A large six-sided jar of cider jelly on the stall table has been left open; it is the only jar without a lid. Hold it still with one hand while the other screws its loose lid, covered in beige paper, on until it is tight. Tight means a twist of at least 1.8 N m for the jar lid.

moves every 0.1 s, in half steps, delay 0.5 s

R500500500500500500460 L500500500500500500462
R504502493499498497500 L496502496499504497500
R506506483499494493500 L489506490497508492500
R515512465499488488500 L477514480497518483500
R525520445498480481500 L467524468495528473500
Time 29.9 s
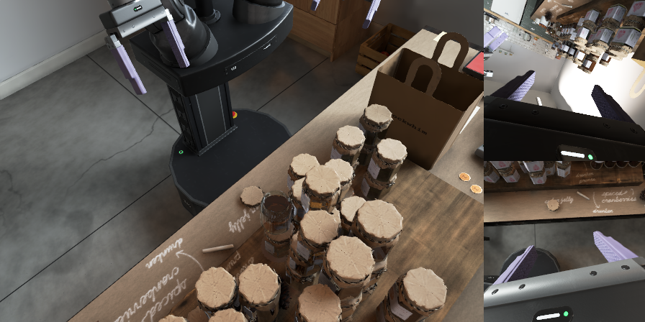C553 R451617394526590466438488422110e413551499 L546611432459510409590520461110e542538535

R533526429497474474500 L457532456493536465500
R537530416495470469500 L451538451492542458500
R537532411495470466500 L449540450491544455500
R539534412496468467500 L449540450491546455500
R532528427495474473500 L458534459492538462500
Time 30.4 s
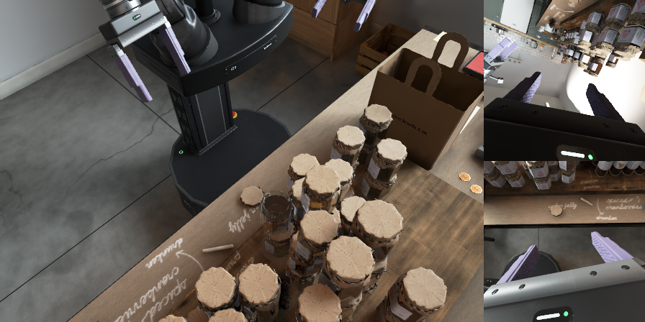C553 R454619389535588468443492418098e410549494 L543613429451512414587510452083e545539531

R520518450495484482500 L473524473495524475500
R513508469495488487500 L483516485495516482500
R513506473497488487500 L484514488496516485500
R514510471498490486500e528498438 L483514485496516485500
R513508469497490487500e525504441 L484514483497516483500
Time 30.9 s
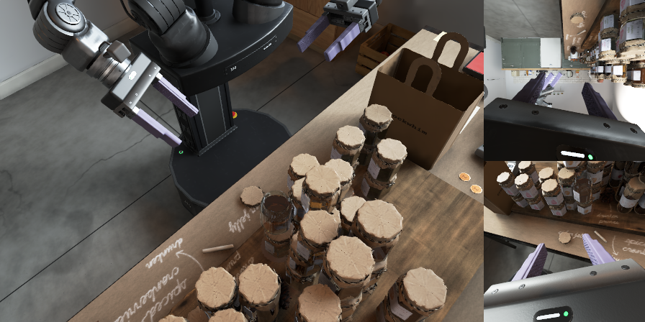C553 R464628366566572481469504405070e399544457 L529624415428531438557475422072e553543513

R510504471496490489500e505516449 L485512486496514485500
R511506474496490489500e475532456 L484512488497514487500
R512510477498492490500e452548461 L486512488498514486500
R512510477500492491500 L487512487496514485500
R510508476498490490500 L487512487495514487500
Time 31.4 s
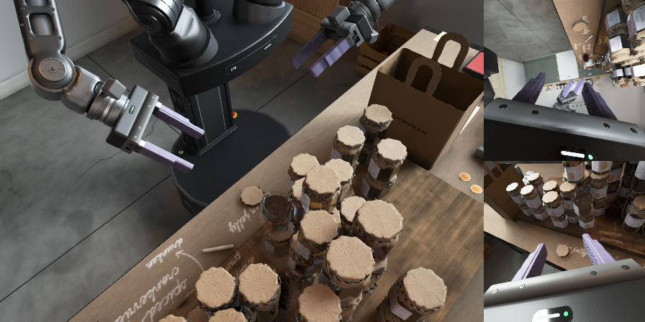C553 R469632355578562489483505402070e406544432 L524630409424542451535463414072e553546503

R512508477498490490500 L487512487497514487500
R516512463498486486500 L479518479497520479500
R524518438496476476500 L468530466493534465500
R534526427496472471500 L460540454490544457500
R542530438497476474500 L459544448491546455500
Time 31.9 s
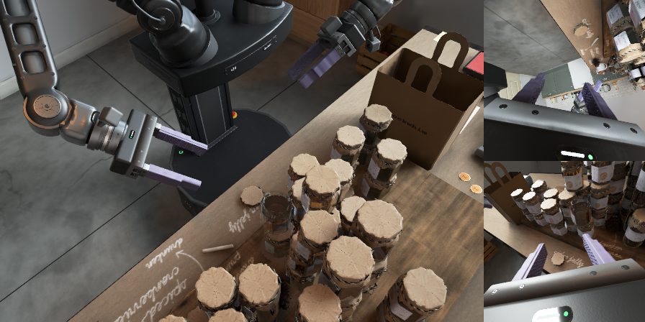C553 R472635347585553496493504400070e395556421 L519634405424551460517456412072e552548496

R545524460498482481500 L461542452491546455500
R543516481499490488500 L463540453489544454500
R536510495498496495500 L462538450489544454500
R526504502 L463538448489546454500
R514500503 L465540449490544457500
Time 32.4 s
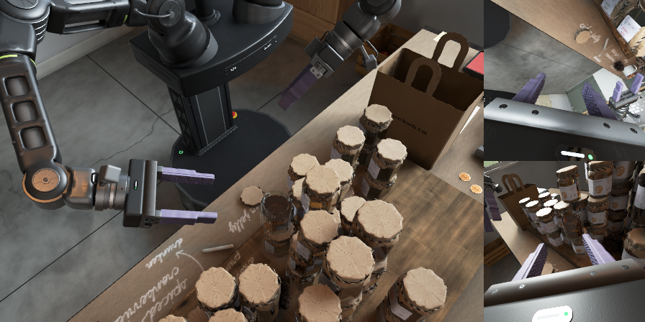C553 R478640333592536512512502401070e391581403 L512642395432570478479452415072e547551485

L467542450489542459500
L469542454491540460500
L472544457491536464500
L477546462491530469500
L482542469493526474500
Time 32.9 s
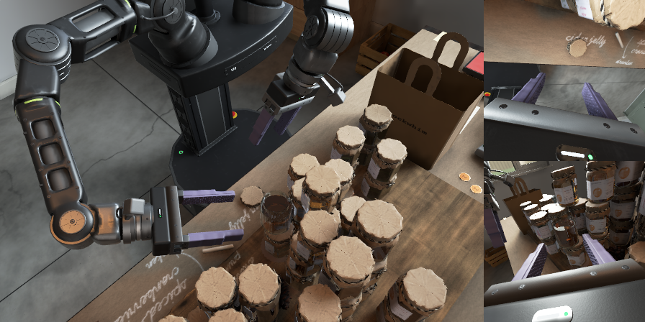C553 R488645329594529519520501402070e399596391 L500655379465594495423469444072e525563462

L486532478495520479500
L491520487495512487500
L495510493496506494500
hold
hold
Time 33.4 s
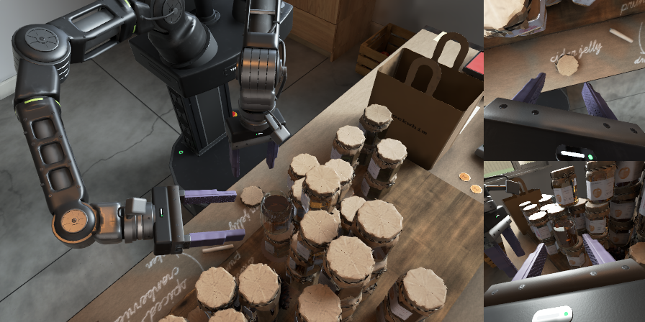C553 R488644328594529519520500402070e399596391 L494666368493600495404492472072e509575453

L501498503500500500500
hold
hold
hold
R500498504
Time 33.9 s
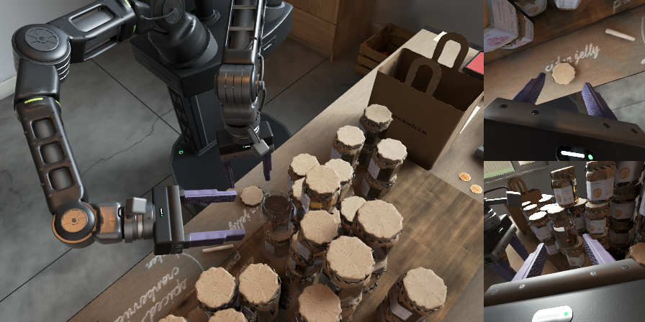C553 R488644329594529519520500402070e399596391 L492670364501600493402500481072e503583451

R499496506 L499496506
hold
hold
R501498503 L501498503
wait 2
L501504503
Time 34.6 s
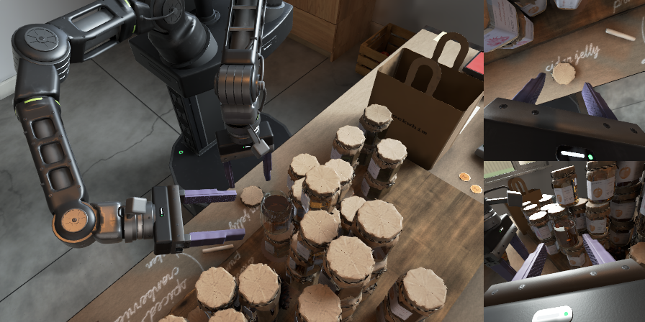C553 R488644329594529519520500402070e398595392 L492670364502600493402500481072e503583451

L501512503500502500500
L502522501
L503532499500502500500
L502540501500502500500
L503540499
L502536501497502501500
L502530501
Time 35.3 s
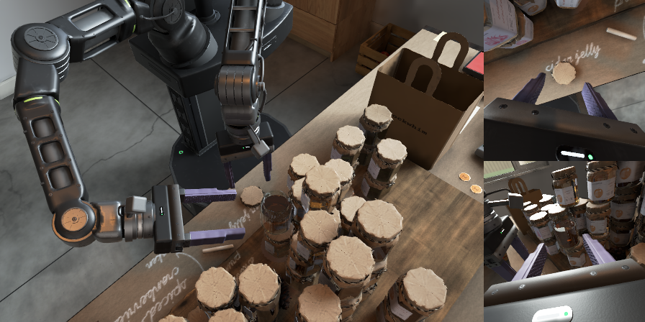C553 R488644329594529519520500402070e398595392 L492672364501600493402500481072e503584450

L500524500500500500500
L499518502
L501510503
L501504503
hold
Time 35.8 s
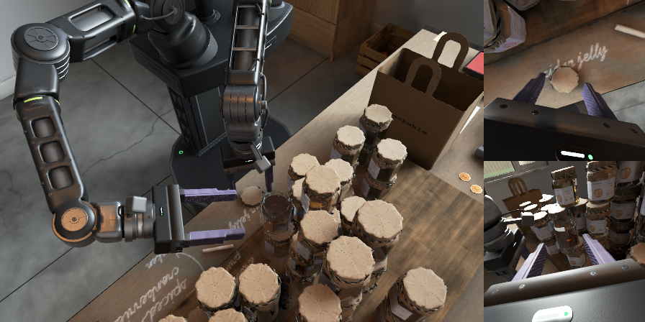C553 R488644329594529519520500402070e398595392 L492682364501600493401500483072e504589449

hold
L501498503500500500460
L501498503500500500460
L501498503500500500460
L500498504500500500460
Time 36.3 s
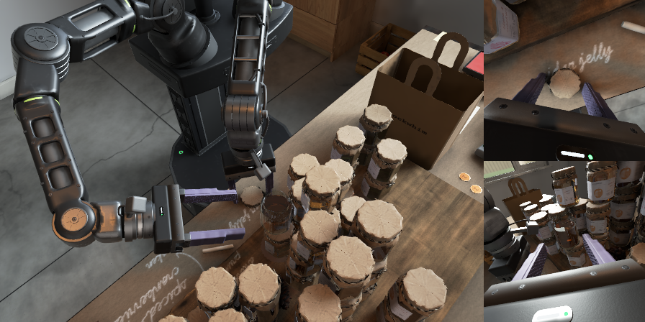C553 R488644329594529519520500402070e398595392 L492687363501600494401500483072e503593448

L500498504500500500460
L499498502498500499490
L499498502498500499490
L501500503500500500490
hold
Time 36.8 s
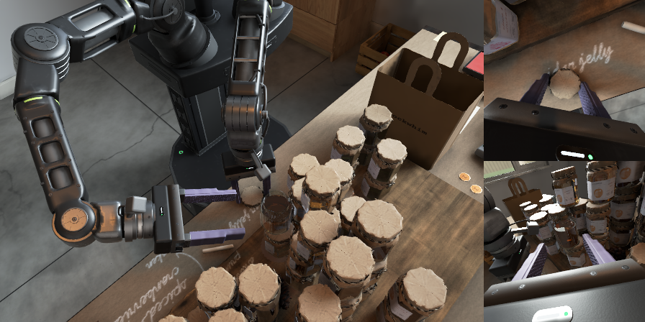C553 R488644329594529519520500402070e398595392 L493687363501600494401500483054e504593448

hold
hold
hold
hold
L500490504
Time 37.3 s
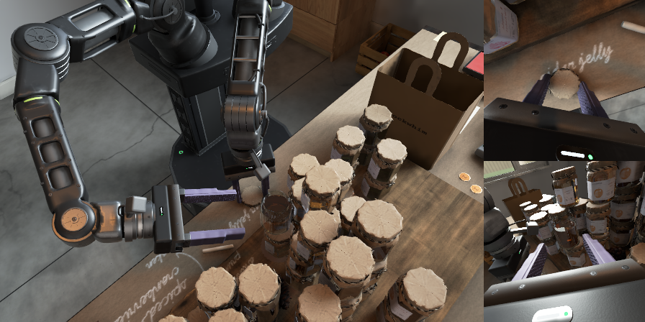C553 R488644329594529519520500402070e398595392 L492687363501600494401500483053e503593448

L500480504
L505466507500494500500
R501498503 L511456514500484500500
R507500504 L520450523500468500500
R515502505 L530448535500454500500
R530506506 L536450540500446500500e497434530
R541508507 L540454545500440500500
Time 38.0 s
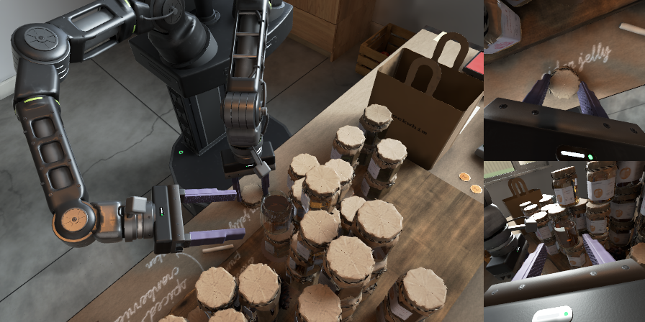C553 R488644329594529519520500402070e398595392 L493683364502600494402500481053e504590449

R547510508 L540456546502438501500
R552512508 L540454546502438501500
R547512508 L542454545501438498500
R537508507 L540454545501438498500
R528506507 L537458543502442501500
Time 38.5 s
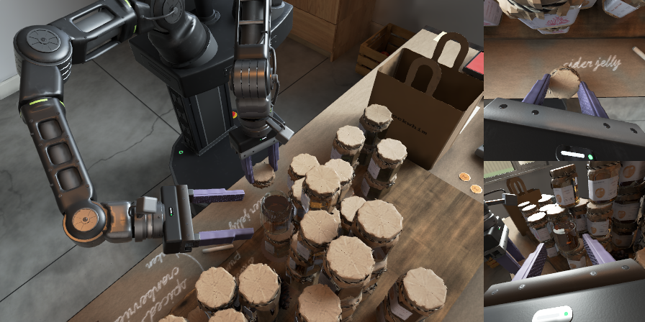C553 R493646329594529519520500402070e400596391 L500671371504600494416500446053e504575454

R522504509 L531464537502450501500
R516502508 L522474527501466498500
R509500504498500499460 L513484518501480498500
R504500502498500499460 L506492510500490500500
R501498503500500500460
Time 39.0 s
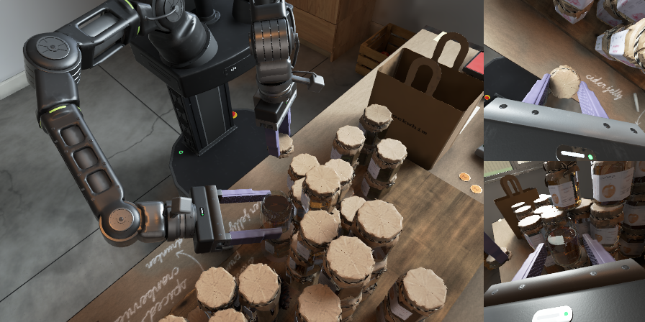C553 R505649331594529519520500402070e404598388 L511659383506600497462500408053e504561463

R499498502500500500460
R499498502500500500460
R499498502500500500490
R499496502500500500490
R498494504500500500490
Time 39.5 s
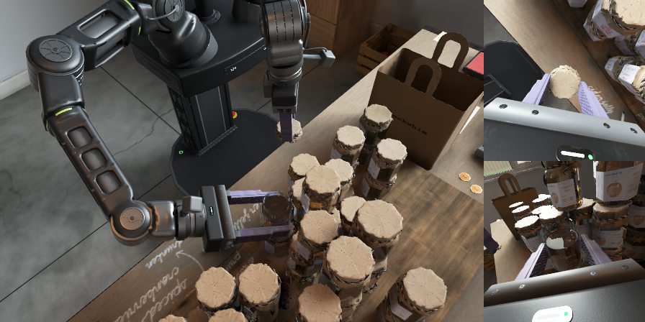C553 R508650332594529519520500402056e405599387 L516654388506600499485500401053e504556468

R496492504 L501498503
R486488511e492486507
R471488517
R454490524
R443494530
R436502535
R438512540
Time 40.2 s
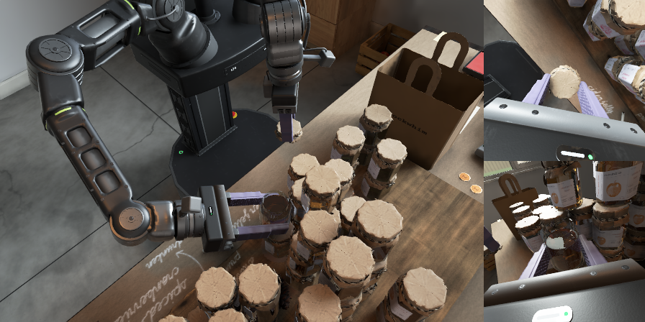C553 R507650332594529519520500402055e404598388 L516654388507600499485500401053e504556468

R456524548
R482534554
R512540562 L498500499501496498500
R533542568 L496500498499492497500
R547542572 L492500494498486495500
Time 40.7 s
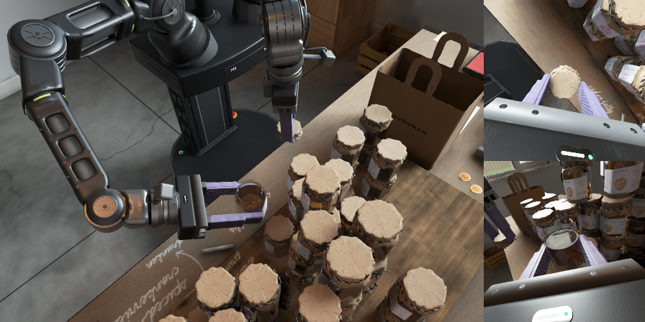C553 R493649339594529519519500402055e393594396 L516654388507600499485500401053e504556468

R550544574e496518500 L490502488499480493500
R550546574e496524498 L487504485500474491500
R551544572e497532496 L484504483501470489500
R546538565e500530496 L478506480501474489500
R538532554 L478510478499478493500
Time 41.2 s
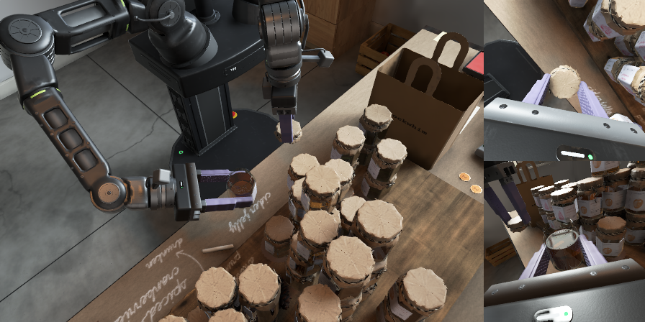C553 R493659353594529519520500402055e388595400 L515654387508600499488500401053e503557467

R527522540 L479512479498484495500
R516512526 L480512481499492497500
R507504512 L482510487
L488506492
hold
